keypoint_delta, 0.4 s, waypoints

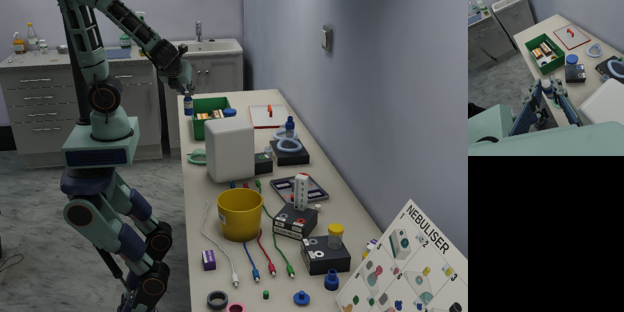R -182 497 1591, 13 65 75, 99 0 -17, 22. Base. Camera 793, -1 43 90, 100 2 0

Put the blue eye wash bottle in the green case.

R550504622467498495453498513
